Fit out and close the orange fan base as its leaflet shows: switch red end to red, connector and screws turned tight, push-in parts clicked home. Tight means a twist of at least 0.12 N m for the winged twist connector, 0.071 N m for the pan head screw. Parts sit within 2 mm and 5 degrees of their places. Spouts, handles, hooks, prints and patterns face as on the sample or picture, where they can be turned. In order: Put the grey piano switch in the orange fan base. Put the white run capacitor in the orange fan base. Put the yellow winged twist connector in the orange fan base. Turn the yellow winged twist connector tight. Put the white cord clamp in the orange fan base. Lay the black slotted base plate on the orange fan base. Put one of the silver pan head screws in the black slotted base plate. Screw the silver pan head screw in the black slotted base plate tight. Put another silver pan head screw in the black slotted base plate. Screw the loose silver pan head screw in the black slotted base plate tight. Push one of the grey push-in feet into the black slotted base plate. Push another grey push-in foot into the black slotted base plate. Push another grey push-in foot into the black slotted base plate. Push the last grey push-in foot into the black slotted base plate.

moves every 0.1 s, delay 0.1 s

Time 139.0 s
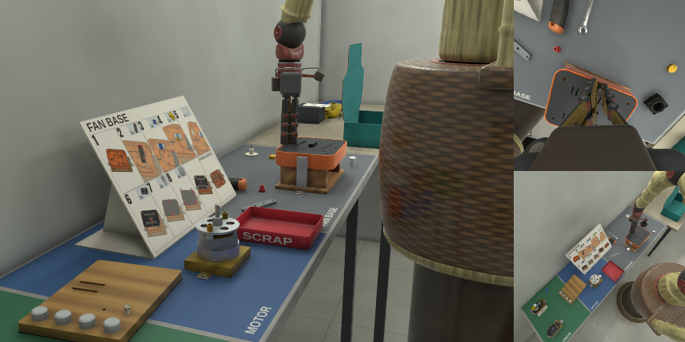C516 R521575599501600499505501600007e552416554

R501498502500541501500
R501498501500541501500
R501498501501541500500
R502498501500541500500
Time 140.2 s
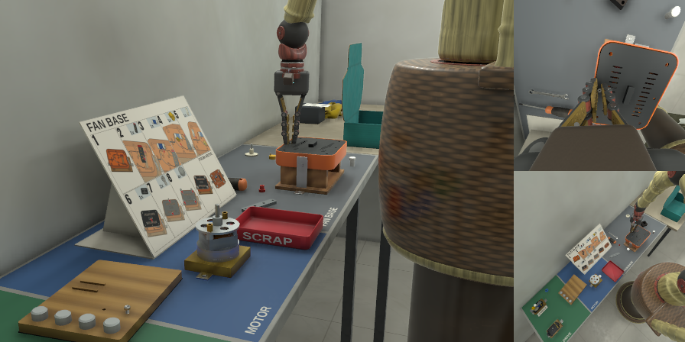C516 R523575600500600499596500473008e553416554

R503498498500541500500
R503498498500541499500
R502498498500541499500
R502498497500541500500
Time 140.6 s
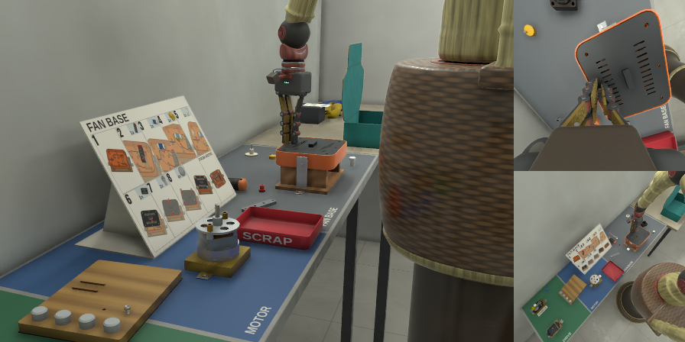C516 R524575600500600499564499423007e554416554

R502498497500541500500
R502498497500541500500
R501498497500541500500
R501498497500541500500
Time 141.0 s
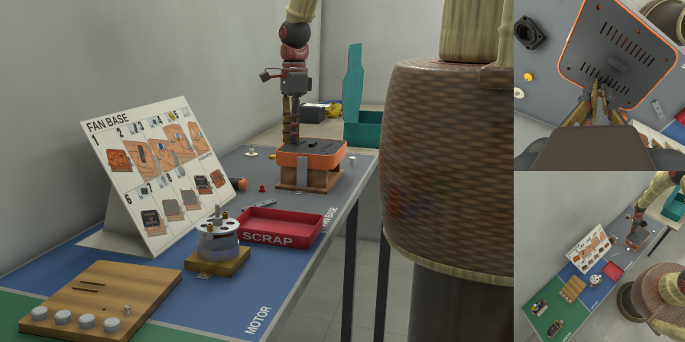C516 R524575599500600499509499400007e554415554

R500498497500541500500
R500498497500541500500
R500498497500541500500
R499498497500537500500
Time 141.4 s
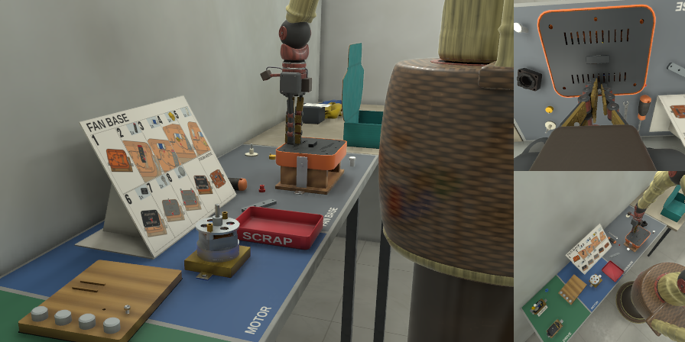C516 R524575598500600500452499413007e553415554

R499498498500531500500
R500498498500521500500
hold
R500498499500502500500
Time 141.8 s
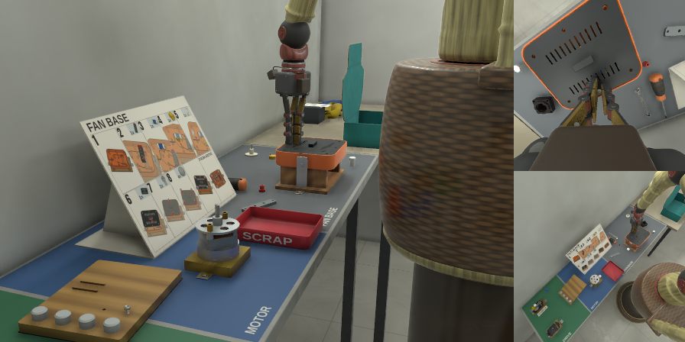C516 R524575598500600500427500432007e553415553

hold
hold
R500498499500500500510
R500498499500500500508
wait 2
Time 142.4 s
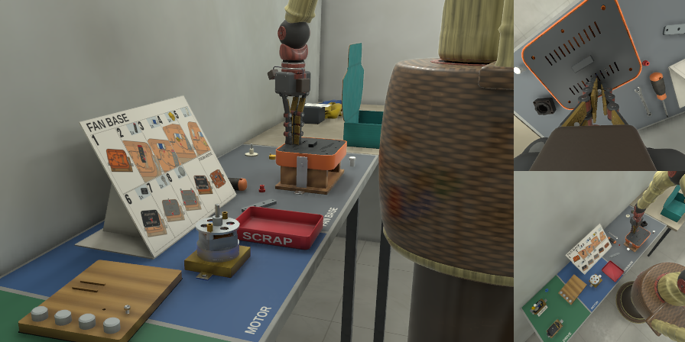C516 R524575598500600499427500432009e553415553

hold
hold
R501497498500496500500
R501496498500488500500
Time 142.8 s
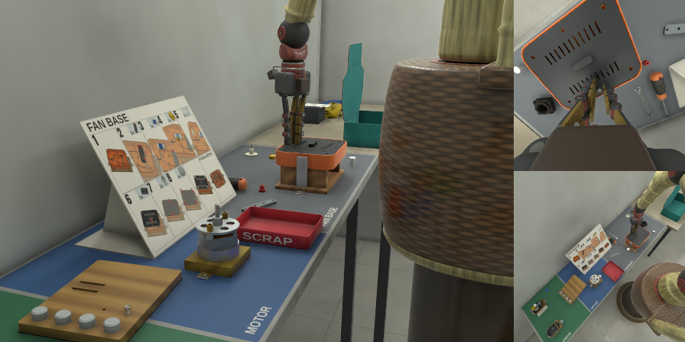C516 R524575598500600499428500431015e553415553

R502496499500475500500
R502497500500460500500
R501498501500450500500
R501498501500447500500
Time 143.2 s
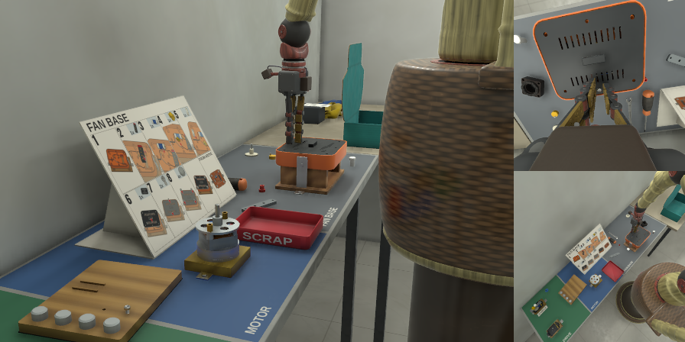C516 R524575599500600499472499404015e554415554

R501498500501446500500
R500498500501446500500
R500498500500447500500
R499498501500447500500
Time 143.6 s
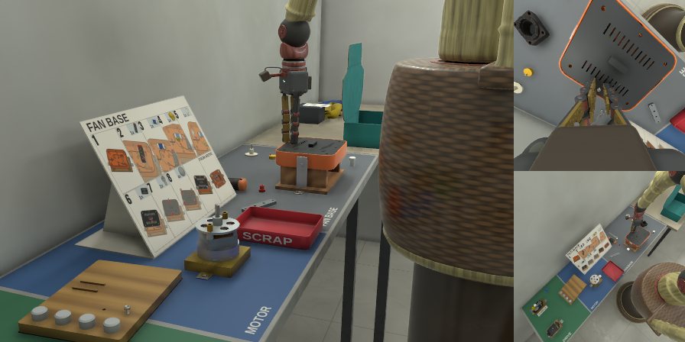C516 R524574599500600499548499412015e554415554

R499498501500447500500
R499498500500446500500
R499498499500446500500
R498499499500447500500
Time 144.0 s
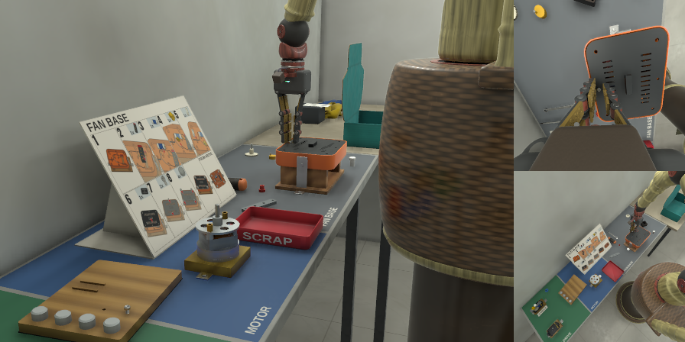C516 R523574600500600499596499472015e553415554

R498499499501447500500
R498498498501446500500
R499498497500446500500
R499498497500447500500
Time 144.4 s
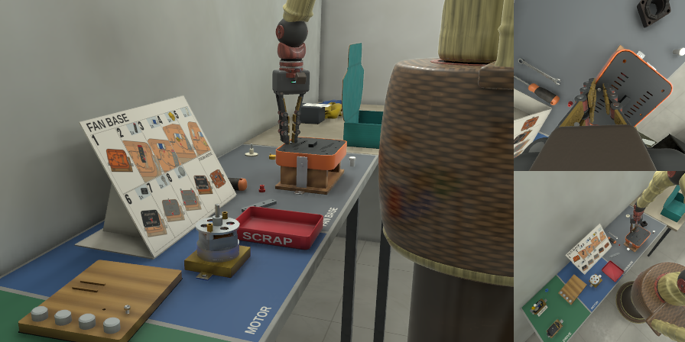C516 R522574600500600499588500548015e553415554

R499498498500447500500
R499498498500447500500
R499498497500447500500
R500498496500446500500
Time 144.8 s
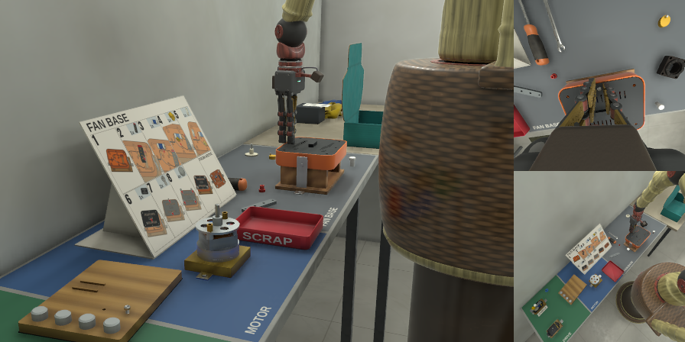C516 R522574599500600499530501596015e552415553

R501498496501446500500
R501499497501447500500
R501498497500447500500
R501498497500447500500
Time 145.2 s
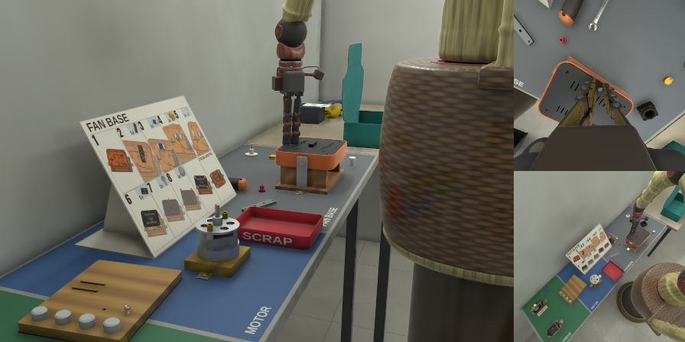C516 R522575598500600499454501589015e552415553

R502498497500446500500
R502498497500446500500
R502498498500447500500
R502498499500447500500
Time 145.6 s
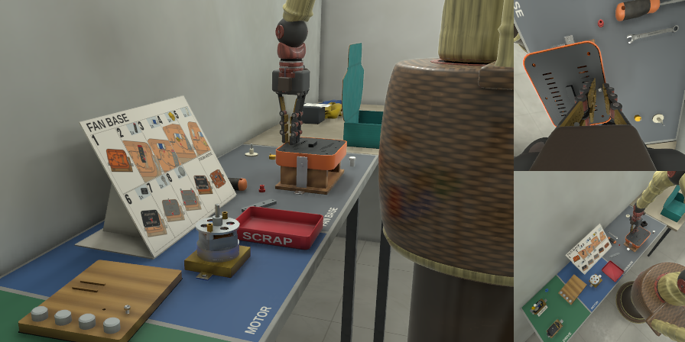C516 R523574598500600499405501530015e553415553

R502500499500454500500
R501501498501467501500
R501502498501481501500
R501500498500492500500
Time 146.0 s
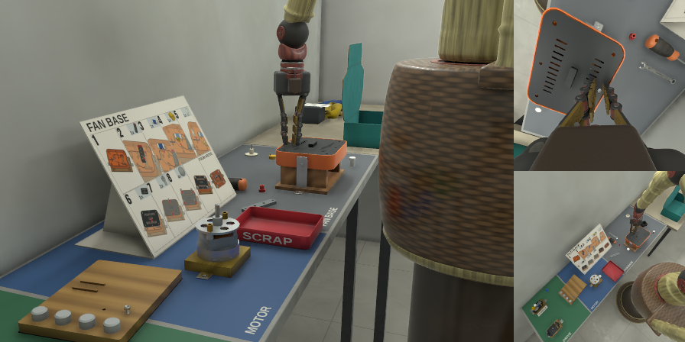C516 R523575598500600500402500480015e553415553

hold
hold
R501500498500500500485
hold
hold
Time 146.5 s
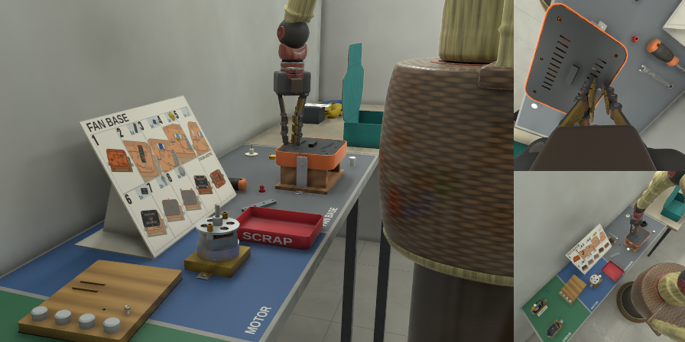C516 R523575598500600500403500477015e553415553

hold
hold
hold
hold
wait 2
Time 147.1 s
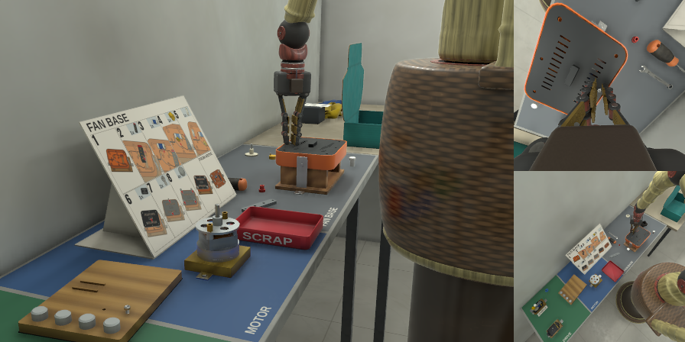C516 R523575598500600499403500477009e553415553

hold
hold
hold
R500499498500502500500
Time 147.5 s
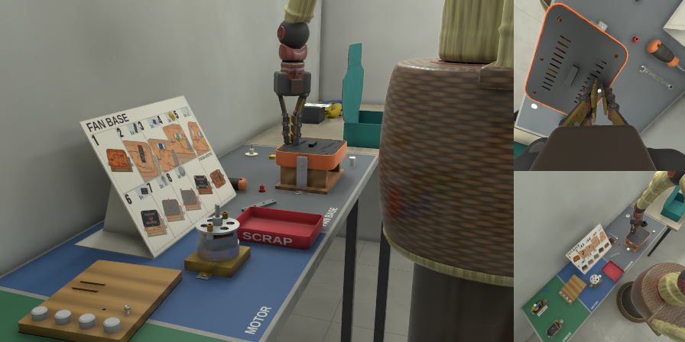C516 R523575598500600499403500478008e553415553

R500499498500510500500
R499499498500520500500
R499499499500531500500
R499499499500538500500
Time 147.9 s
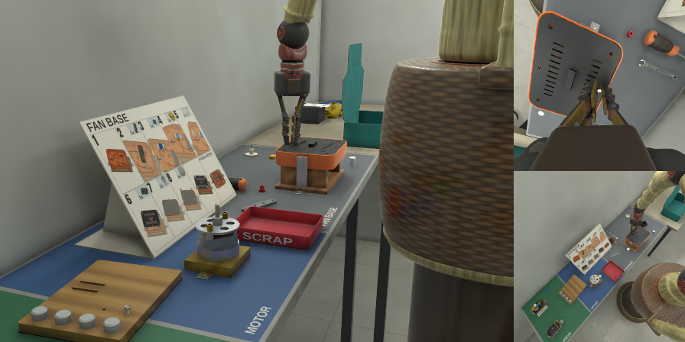C516 R523575598500600500400500504008e553415553

R499499499500541500500
R499499499500542500500
R499499500500542500500
R499499500500542500500
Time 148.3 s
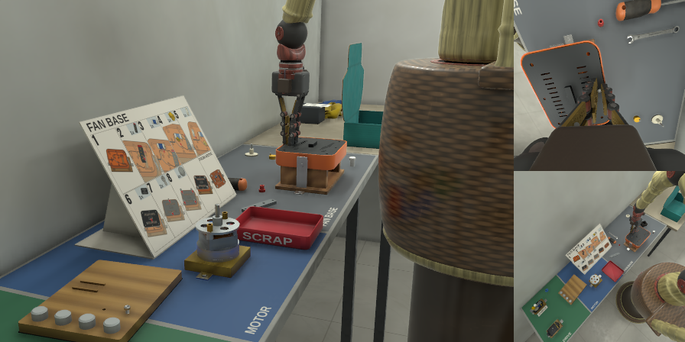C516 R522575598500600500420500560008e552416553

R500499500500541500500
R500499500500541500500
R500499500500541500500
R501499501500541500500
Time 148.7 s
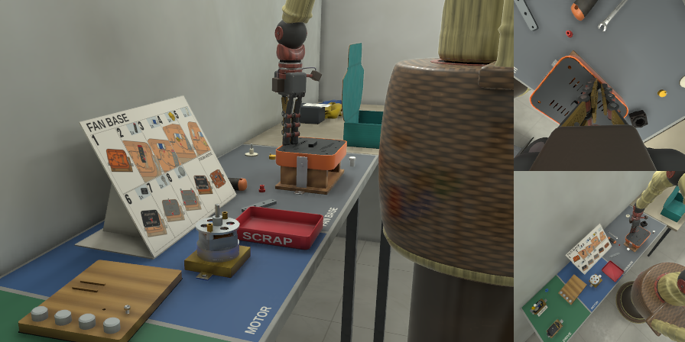C516 R521575598500600500467500595008e552416553

R501499501499541500500
R501499500500541499500
R502499500500541499500
R502499500500541500500
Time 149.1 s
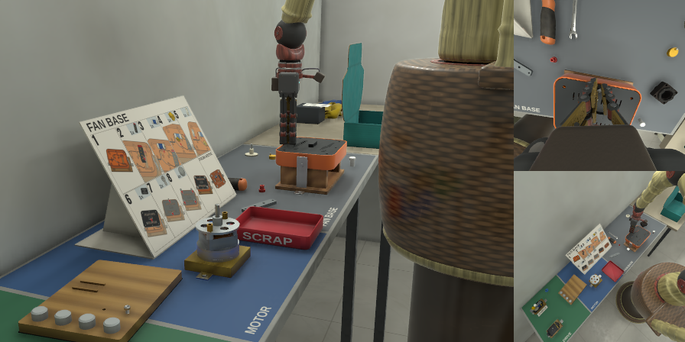C516 R521575599500600500526500597008e552416554

R502499500500542500500
R503499500500541500500
R503499499500541500500
R503499499500541500500
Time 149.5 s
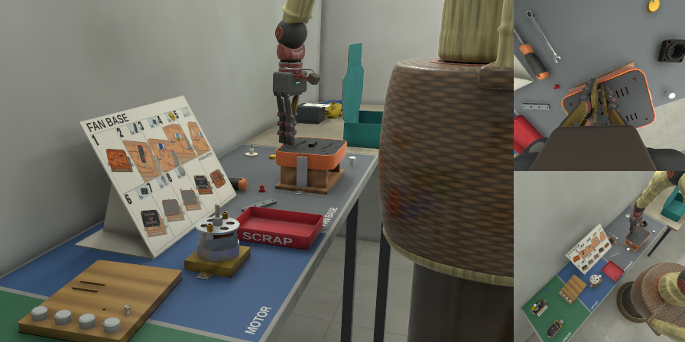C516 R522575600500600500576501564008e553416554

R503499499499541499500
R503499499499541499500
R503499498500541500500
R503499498500541500500
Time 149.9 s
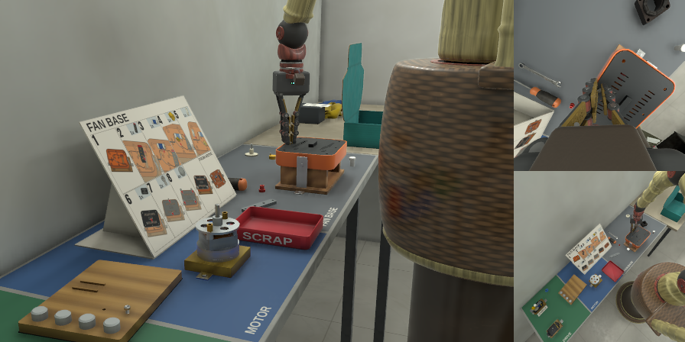C516 R523575600500600499598500517008e553416554

R503500498500541499500
R503500497499541499500
R503500497499541500500
R503500497500541500500
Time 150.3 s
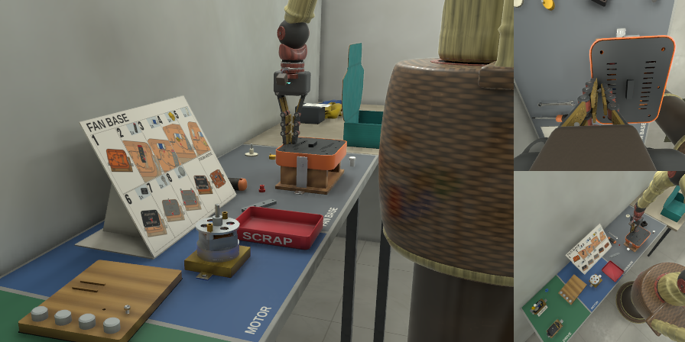C516 R523575600500600499588500452008e554416554

R502500496500541499500
R502500496500541499500
R502500496500541500500
R501500496500541500500
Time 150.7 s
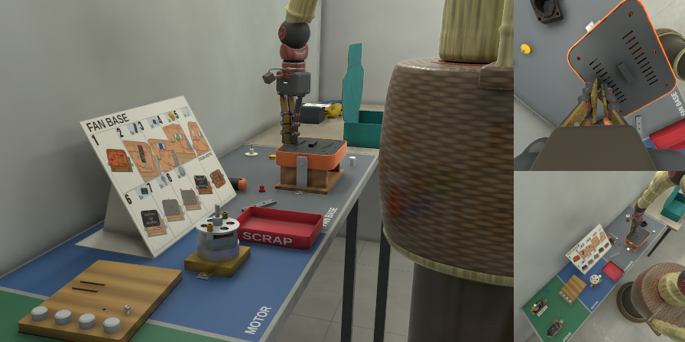C516 R524575600500600500545500411008e554416554

R501500496499541500500
R501500496499541500500
R500500496499541500500
R500500496500541499500
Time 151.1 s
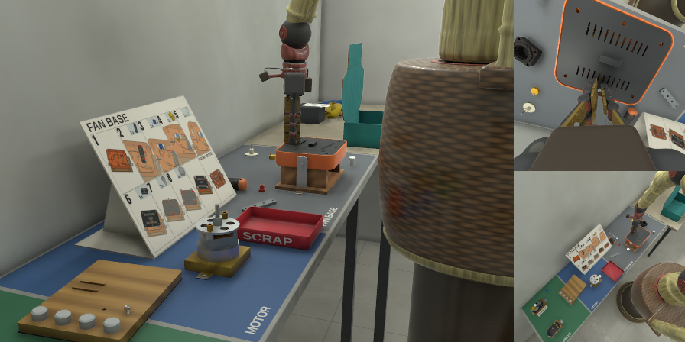C516 R524575599500600500487500401008e554415554

R500500496499541500500
R499500496499540500500
R499500497499534500500
R499500497500527500500
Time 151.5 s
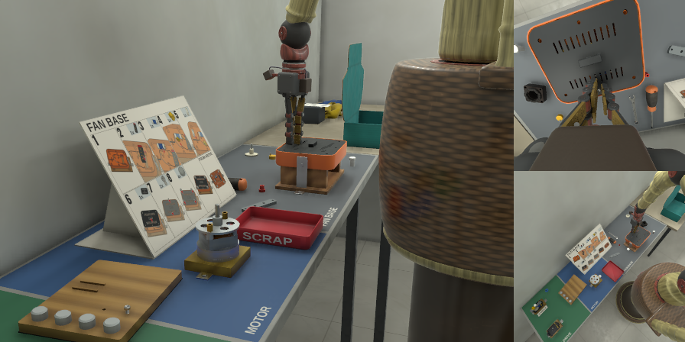C516 R524575598500600500436500423008e553415553

R500500498500515500500
R500500498500505500500
hold
hold
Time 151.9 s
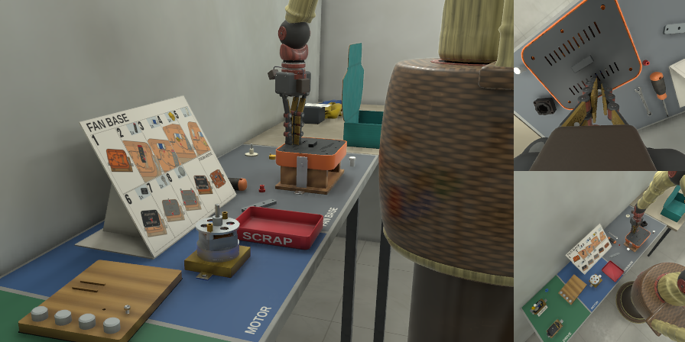C516 R524575598500600500426500433008e553415553

R500500498499500500510
R500500498499500500508
R500500498500499500500
hold
hold
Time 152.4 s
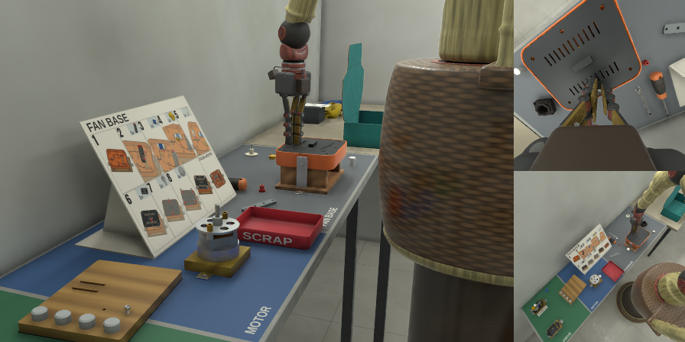C516 R524575598500600500426500433008e553415553

hold
hold
hold
R501499499500495500500
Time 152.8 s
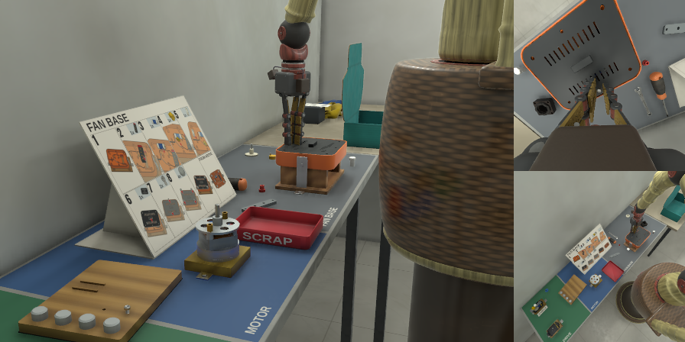C516 R524575598500600499426500433015e553415553

R501497499500487500500
R501496500500474500500
R501496500500459500500
R501497501501450500500
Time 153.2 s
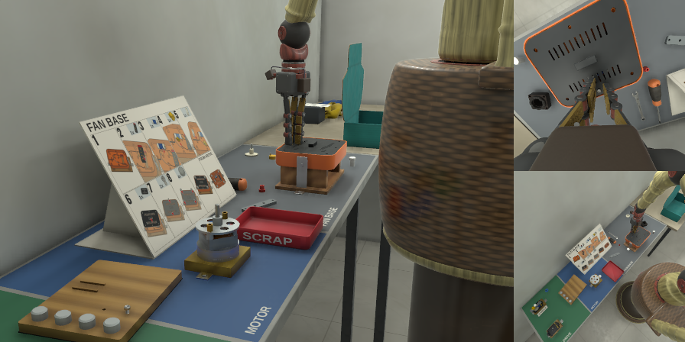C516 R524575598500600499446499416016e553415553

R501498501501447500500
R500498500500447500500
R500498500500447500500
R499498501500446500500
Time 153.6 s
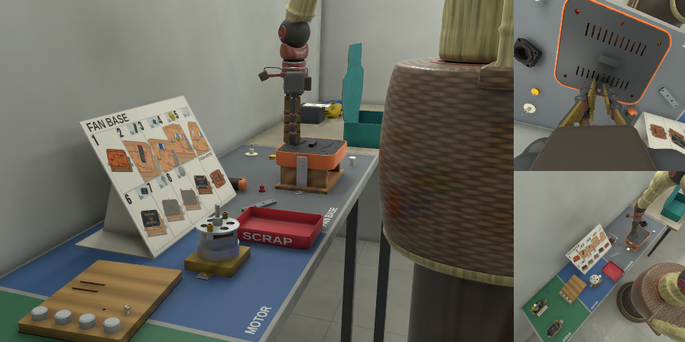C516 R524575599500600499520499402016e554415554

R499498501500446500500
R499498500500446500500
R499499500500447500500
R499498499500447500500
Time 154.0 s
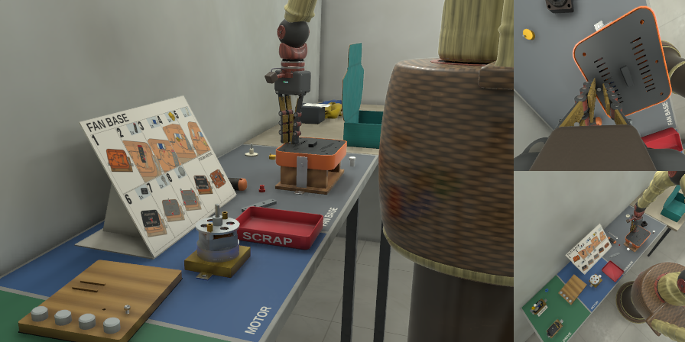C516 R523575600500600499584499445016e553416554

R499498499500447501500
R498498499500446501500
R498499499501446500500
R498498498501446500500
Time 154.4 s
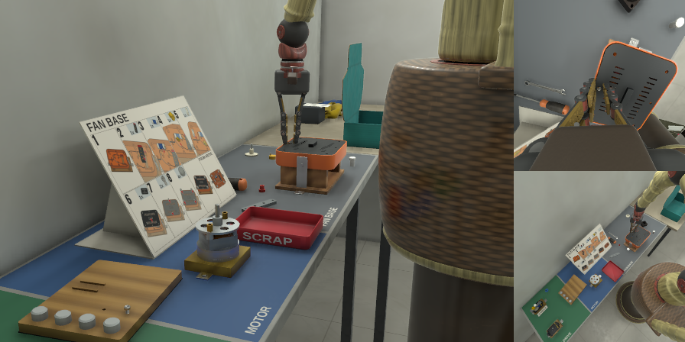C516 R523575600500600499598500520016e553416554

R499498497501447500500
R499498497500447500500
R500498497500447500500
R499498498500446500500
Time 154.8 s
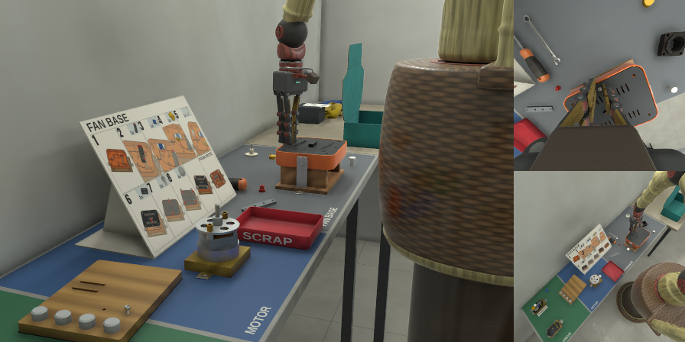C516 R522575599500600499556501583016e553416553

R500498497501446500500
R500498497501446500500
R501498496500447500500
R501498496500447500500
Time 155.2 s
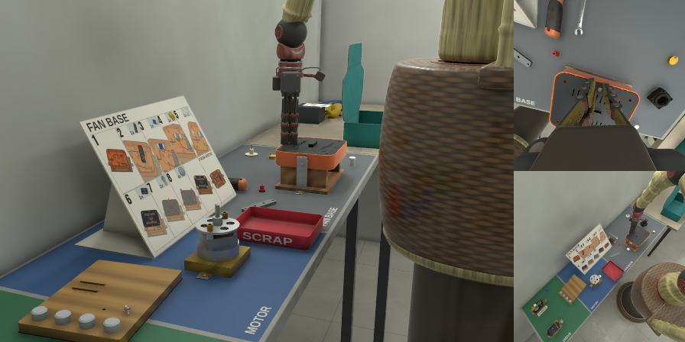C516 R522575599500600499481501598016e552415553

R501499497500447500500
R502498498501446500500
R502498498501446500500
R502498497500447500500
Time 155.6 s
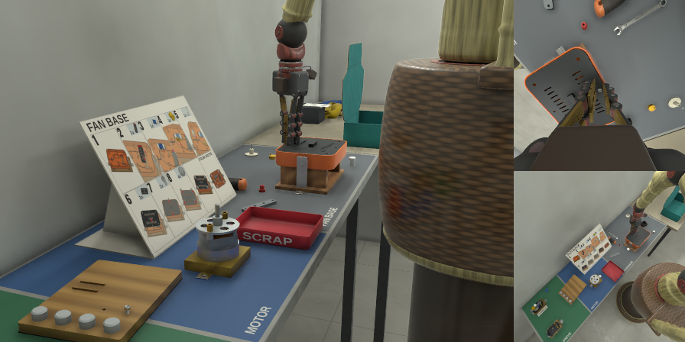C516 R522575598500600500417500556016e553415553

R503499497500447500500
R503499498500454500500
R502500498500467500500
R501501498500481500500
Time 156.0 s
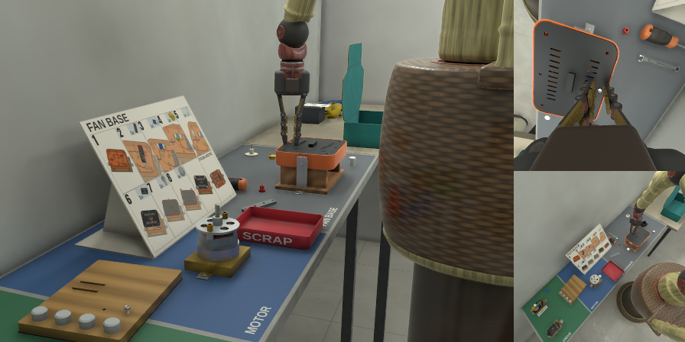C516 R523575597500600499401500489016e553415553

R500500498500492500500
R501500498500498500500
hold
hold
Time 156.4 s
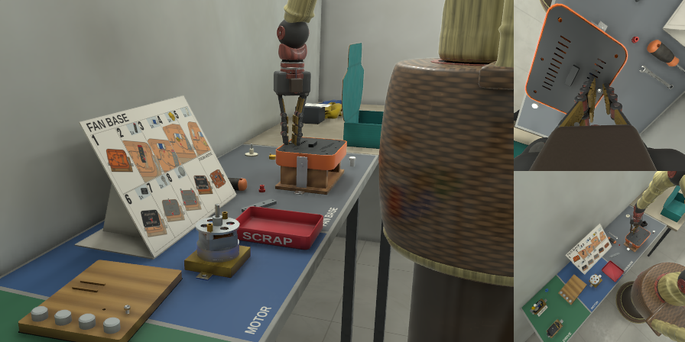C516 R523575598500600499403500477016e553415553

R500500498500500500484
hold
hold
hold
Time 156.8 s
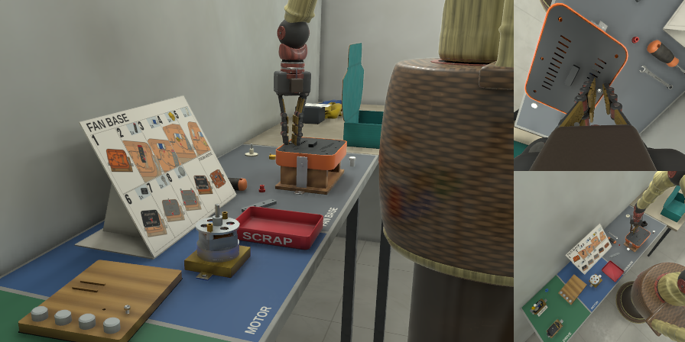C516 R523575598500600500403500477016e553415553

R501500498
hold
R501499498500501500500
hold
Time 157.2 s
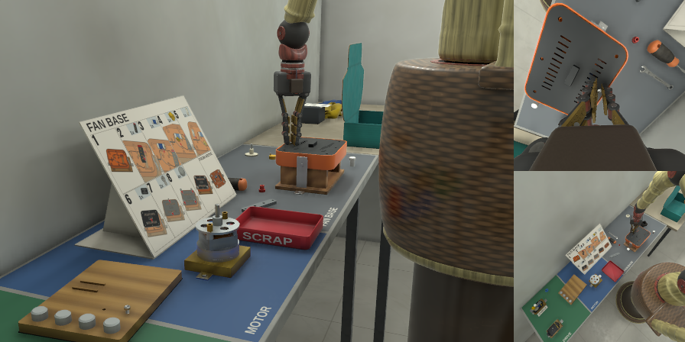C516 R523575598500600499403500477008e553415553

hold
hold
R500499498500506500500
R500499498500515500500
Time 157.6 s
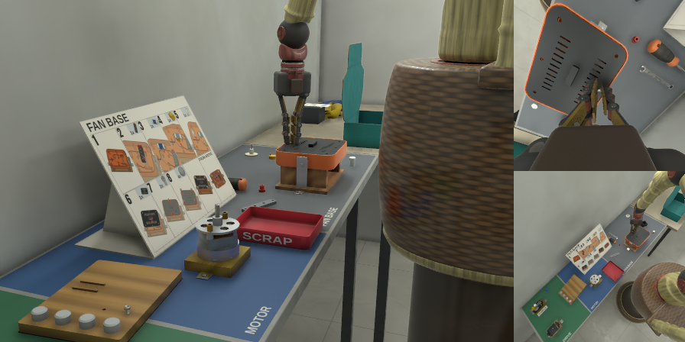C516 R523575598500600499402500479008e553415553

R499499498500525500500
R499499498500534500500
R499499499500539500500
R499499499499541500500
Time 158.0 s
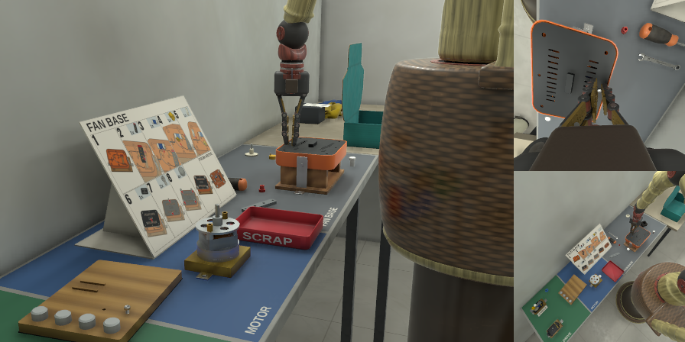C516 R522575598500600500402500519008e553415553

R499499499499541500500
R499499500500541500500
R499499500500541500500
R499499500500541500500
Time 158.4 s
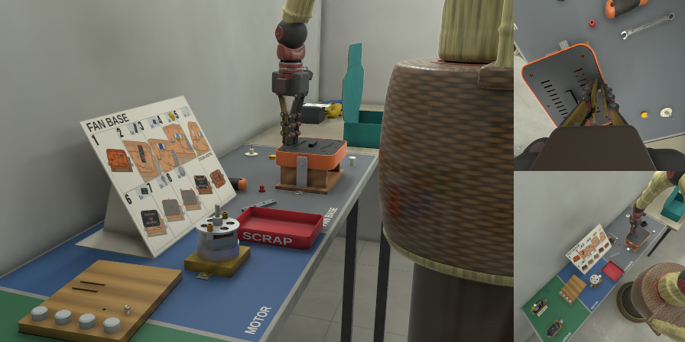C516 R522575598500600499429500571008e552416553

R500499500500541500500
R500499501500542500500
R500499501499542500500
R501499501500541500500
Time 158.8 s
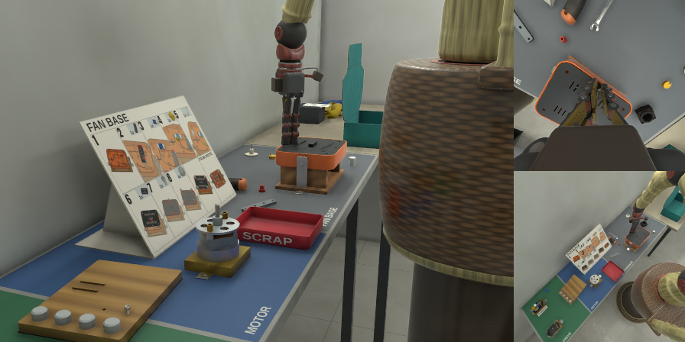C516 R521575599500600499482501598008e552416553

R501499501500541500500
R501499501500541500500
R502499501500541499500
R502499500500541499500
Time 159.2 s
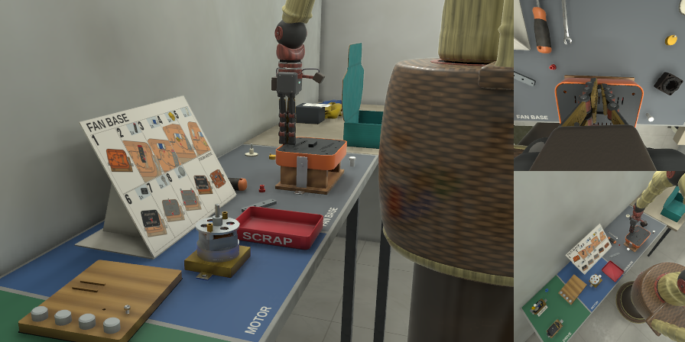C516 R521575600500600500541501591008e552416554

R502499500500541500500
R503499500500541500500
R503499500500541500500
R503499499500541500500
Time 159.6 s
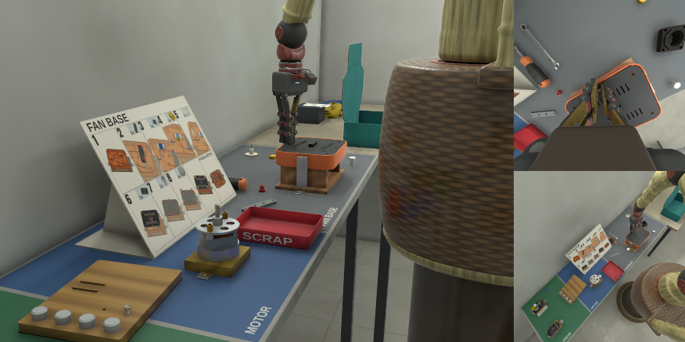C516 R522575600500600499585500552008e553416554

R503499499500541500500
R503499499500541500500
R503499498500541499500
R503499498499541499500
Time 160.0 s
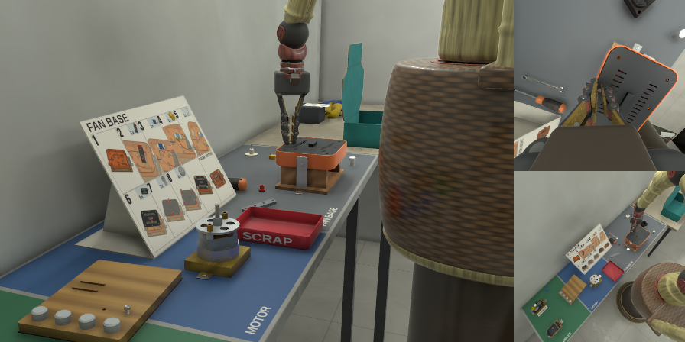C516 R523575600500600500600500495008e553416554

R503499498499541500500
R503499497500541500500
R503499497500541500500
R503499497500541500500
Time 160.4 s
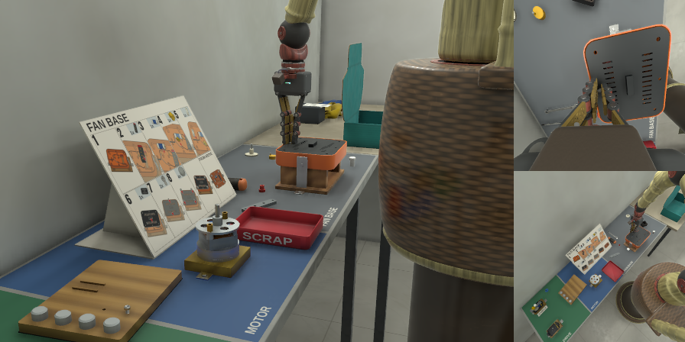C516 R524575600500600500580500439008e554416554

R503499496500541499500
R502499496499541499500
R502499496499541499500
R502500496499541500500
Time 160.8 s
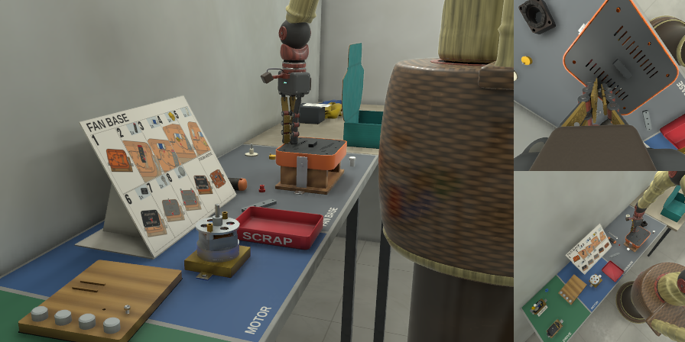C516 R524575599500600499531500405007e554416554

R501500496500541500500
R501500496500541499500
R500500496499541499500
R500500496499541500500
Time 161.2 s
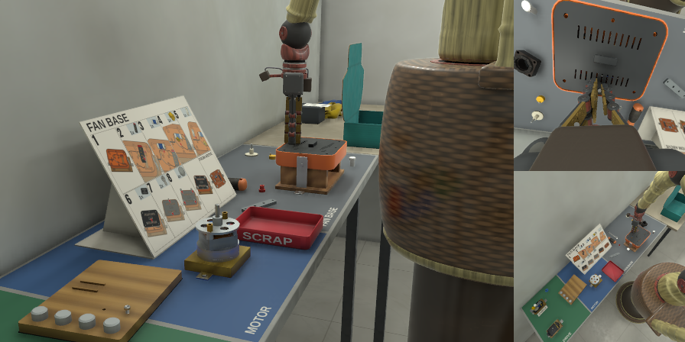C516 R524575599500600500472500404007e554415553

R500500496499537500500
R500500497499531500500
R500500497500521500500
R501500498500510500500
